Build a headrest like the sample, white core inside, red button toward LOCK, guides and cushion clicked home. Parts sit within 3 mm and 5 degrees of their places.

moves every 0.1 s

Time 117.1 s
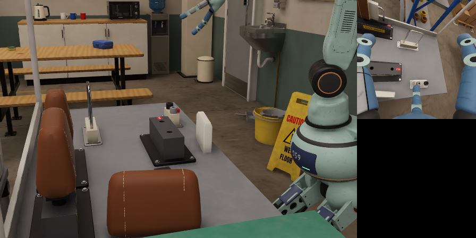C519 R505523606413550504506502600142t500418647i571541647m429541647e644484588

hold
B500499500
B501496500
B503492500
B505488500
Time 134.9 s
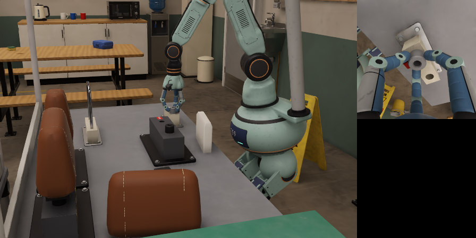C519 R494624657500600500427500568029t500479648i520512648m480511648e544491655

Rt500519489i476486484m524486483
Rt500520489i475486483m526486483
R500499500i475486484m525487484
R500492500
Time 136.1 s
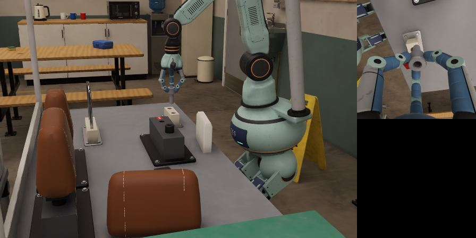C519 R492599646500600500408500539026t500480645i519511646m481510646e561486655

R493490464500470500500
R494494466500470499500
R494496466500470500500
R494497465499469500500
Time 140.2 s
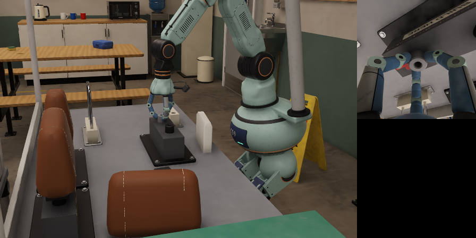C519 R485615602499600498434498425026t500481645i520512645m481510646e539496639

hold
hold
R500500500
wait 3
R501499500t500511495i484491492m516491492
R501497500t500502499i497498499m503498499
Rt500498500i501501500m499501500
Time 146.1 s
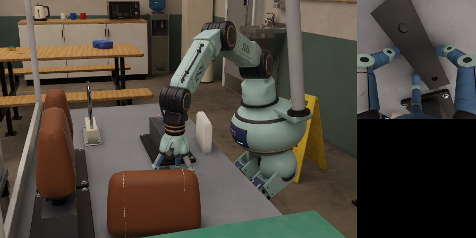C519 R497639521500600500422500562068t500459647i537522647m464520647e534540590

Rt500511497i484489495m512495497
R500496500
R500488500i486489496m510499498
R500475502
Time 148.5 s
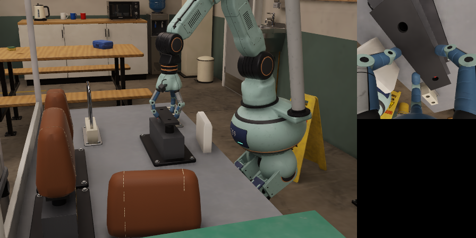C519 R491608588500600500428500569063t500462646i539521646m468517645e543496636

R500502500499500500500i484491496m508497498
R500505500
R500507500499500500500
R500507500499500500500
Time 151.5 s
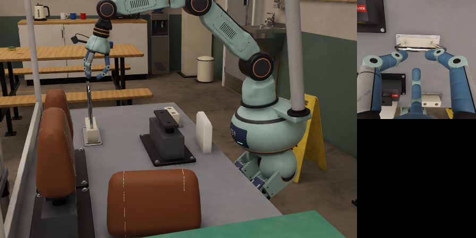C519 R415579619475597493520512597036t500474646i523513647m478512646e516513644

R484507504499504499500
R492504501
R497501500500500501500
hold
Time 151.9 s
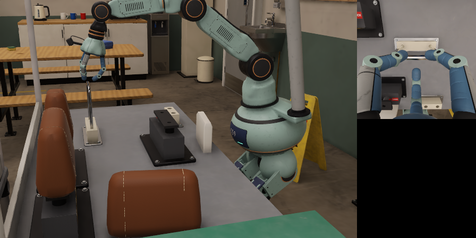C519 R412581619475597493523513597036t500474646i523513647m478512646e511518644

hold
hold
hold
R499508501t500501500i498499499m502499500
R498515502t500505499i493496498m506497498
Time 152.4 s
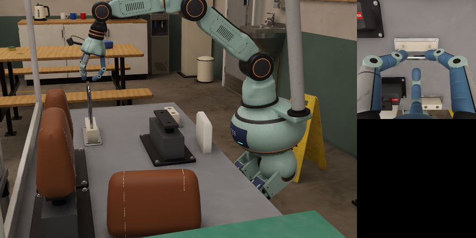C519 R412582619475597493522513597035t500474646i522513647m478512646e511518644

R497518501t500501500i498499500m501500500
R497516500t500504499i494497498m505497498
R498510499t500503501i498499501m502499501
Ri498499501
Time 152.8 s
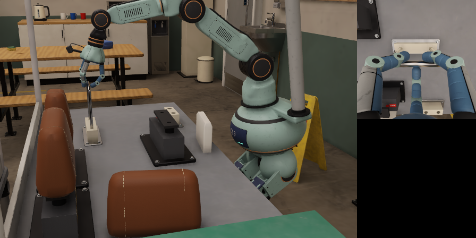C519 R410588619475597493523513597025t500478646i517510645m483510645e510519644

R500501500t500503501i498499502m502499502
Rt500505500i497498500m503498500
Rt500505500i495497500m504498500
Rt500505500i495497500m505497500
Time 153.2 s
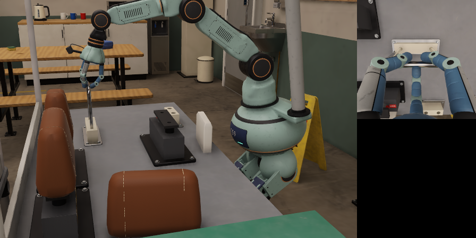C519 R410588619475597493523513597018t500483647i514508647m485509647e510519644

Rt500505500i495497500m501500500
Rt500506499i494497499m500500499
Rt500506499i494497499m500500499
Rt500506499i494497499
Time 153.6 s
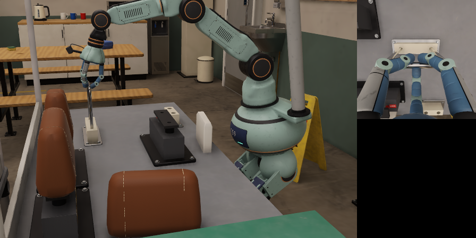C519 R410588619475597493523513597011t500489647i510505647m483510647e510519644

Rt500505500i495497500
Rt500505500i495498499
Rt500501499i497499498m503498498
Rt500505497i493496495m508495496
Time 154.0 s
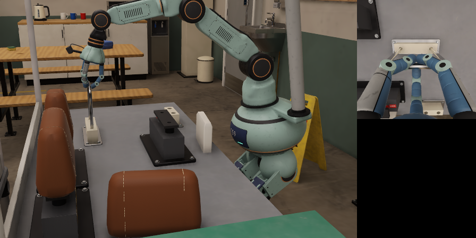C519 R410588619475597493523513597008t500491647i507504647m483510647e510519644

Rt500509494i488493492m514492493
Rt500511494i485492491m516491492
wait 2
R500498500
R500497500
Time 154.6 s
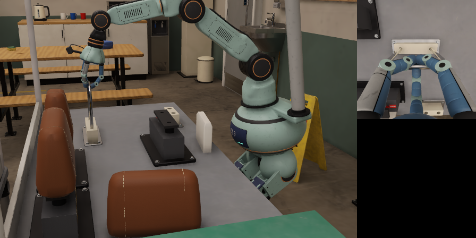C519 R410589619475597493523513597005t500493646i506503647m485509646e510519644

hold
hold
hold
R501496500
R501492500
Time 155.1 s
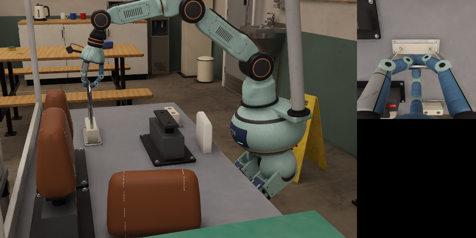C519 R410588619475597493523513597005t500493646i506503647m485509646e510519644

R500486500
R500479500
R502473499
R506469498
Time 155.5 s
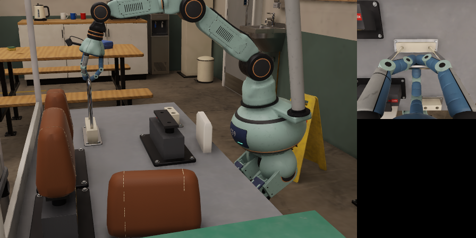C519 R411580619475597493523513597005t500493646i505503647m485509646e511518644

R512465495
R518462492
R525463489
R530466488
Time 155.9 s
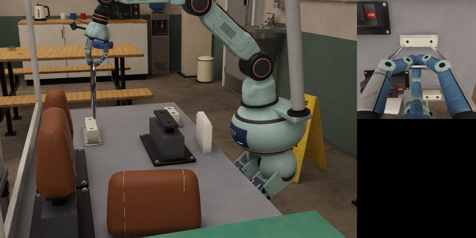C519 R418564616475596493522513597005t500493646i505503646m485509646e517511643

R536470485
R543472481
R547475479
R548479479i487493491
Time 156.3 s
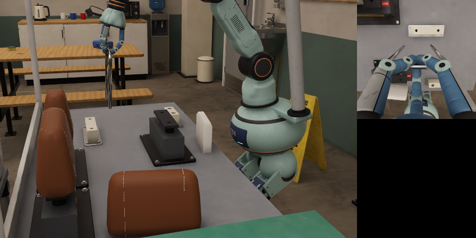C519 R436553608474596493522513597005t500493646i505503646m485509646e532499643

R549482479
R549483479
R550485478
R550488478
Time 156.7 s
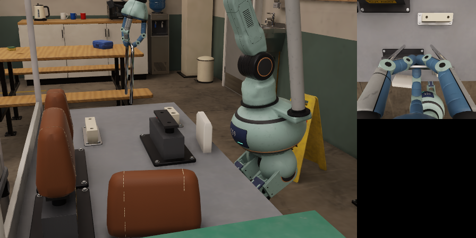C519 R457546599474596493522513597005t500493646i505503646m485509646e548491646

R549491479
R546494480
R540497482
R535500485
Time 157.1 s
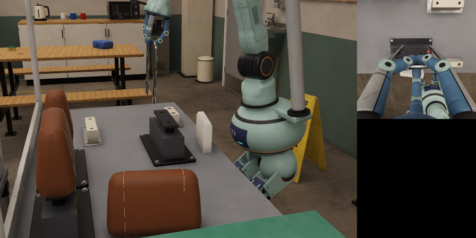C519 R477544591474596493522513597005t500493646i505503646m485509646e559487651

R527502488
R520503491
R513503494
R507504497
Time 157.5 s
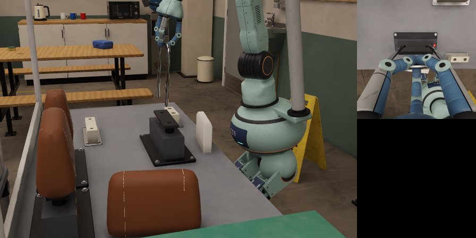C519 R487545587475597493523512597005t500493646i505503646m485509646e562486653

hold
R501500500
hold
hold
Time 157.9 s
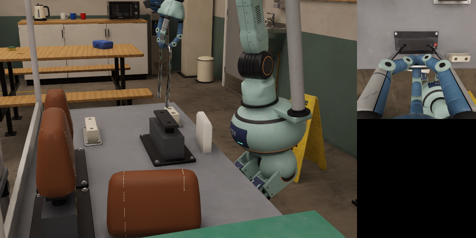C519 R487546587475597493523513597005t500493646i505503646m485509646e563486653

hold
hold
R499500500
hold
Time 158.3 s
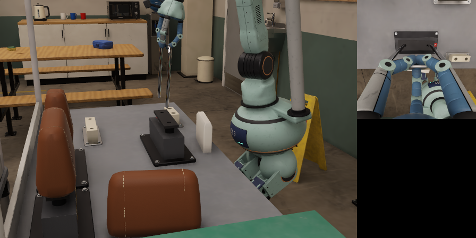C519 R487546587475597493523513597005t500493646i505503646m485509646e562486653

hold
hold
hold
hold
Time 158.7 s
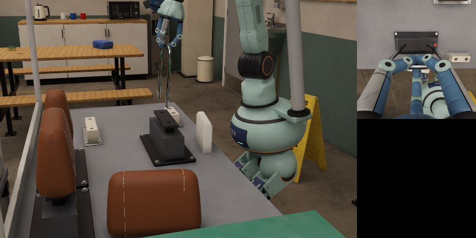C519 R487546587475597493523513597005t500493646i505503646m485509646e562486653

hold
hold
hold
R503505500500501500500
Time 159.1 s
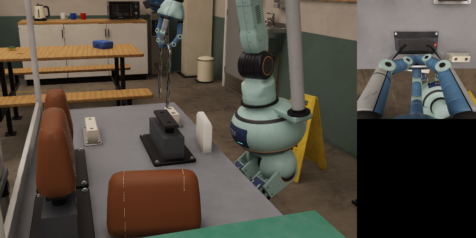C519 R487546587475597493523513597005t500493646i505503646m485509646e562486653

R505511500500502500500
R506516500500502500500
R505519500499502500500
R503519500
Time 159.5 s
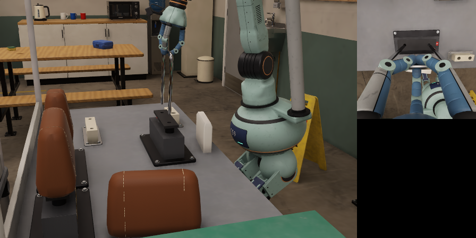C519 R489553587475597494525513596005t500493646i505503646m485509646e563485654

R501516500
R500512500
R500509500
R500507500
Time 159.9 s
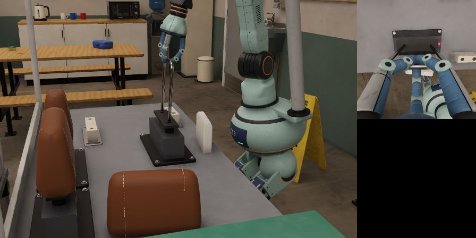C519 R489559587475597493526513596005t500493646i505503646m485509646e563486653

R500506501
hold
R500500500
hold
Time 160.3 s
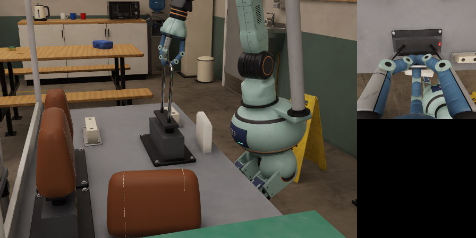C519 R489561587475597493526513596005t500493646i505503646m485509646e563486653

hold
R499500501
R498501502500499499500
R497501502500499498500
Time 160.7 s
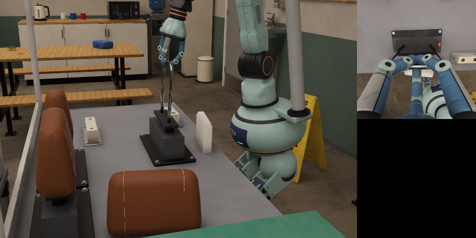C519 R489561587475597493525513596005t500493646i505503646m485509646e562486653

R497501502500499498500
R497501502500499498500
R497501502
R498503502
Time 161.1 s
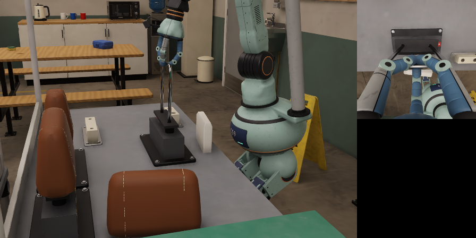C519 R487562588478597493525513596005t500493646i505503646m485509646e561486652

R499505501
hold
hold
hold
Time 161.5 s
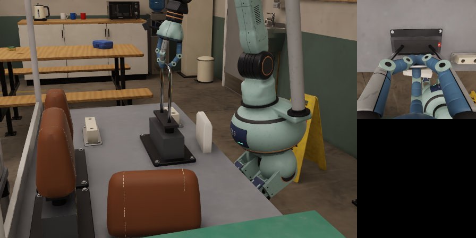C519 R487563588478597493525513596005t500493646i505503646m485509646e561486652

R501506500
R500514500
R500523500
R500529500
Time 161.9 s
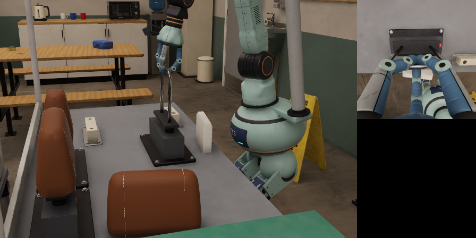C519 R487569588478597493525513596005t500493646i505503646m485509646e560486651

R500533500
R500532500
R501528500
R501522501500499499500
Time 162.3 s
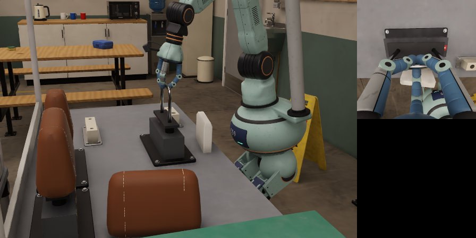C519 R487583588478597493525513596005t500493646i505503646m485509646e557488648

R500515501
R500510500500500500500
R501506500
hold
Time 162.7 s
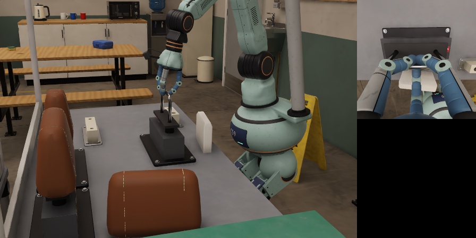C519 R487588588479597493524512596004t500493646i505502646m485508646e555488647

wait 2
Rt500507496i490495493m511494494
Rt500494499i503502498m501499498
Rt500480500i518511500m490506500
R499498500t500477501i522514501m487508501
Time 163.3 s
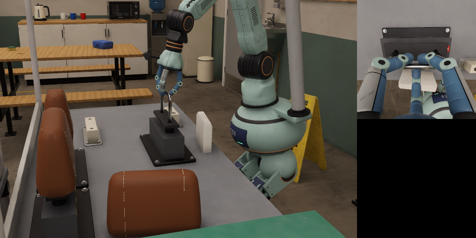C519 R487588588479597493524512596022t500480646i514507645m481511646e555488647

R500491500t500481501i521513502m486508501
R501483500500498500500t500496501i506504501m497502501
R504478502501489502500t500490500i510506500m492505500
R508478503501480504500m493504500
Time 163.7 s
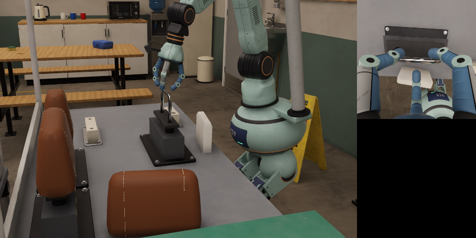C519 R488581588478597491513512598053t500465647i530517647m470517647e558487649

R516485505500474507500
R521495506499471509500
R522501507500470510500
R520505506500470512500
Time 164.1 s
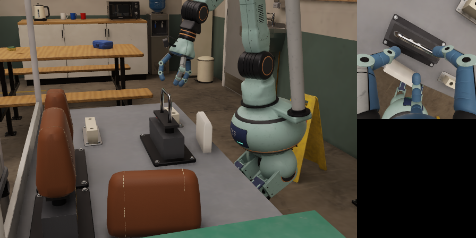C519 R497579591470593479469511594064t500460647i535520647m465520647e568484659

R518507505501470512500
R517508505503470512500
R516509505506470512500
R515510504508471512500
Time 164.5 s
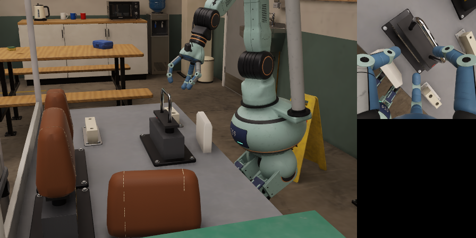C519 R504582593465589470430496571064t500460647i535520647m465520647e575484666

R514510504509472510500
R514510504510471509500
R514510503511471509500
R514511503512471510500
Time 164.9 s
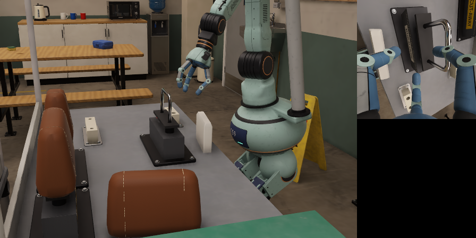C519 R510587594465588468409476533064t500460647i535520647m465520647e577484669

R513511504511471510500
R513511504511471509500
R513511503513472507500
R512512502514471505500
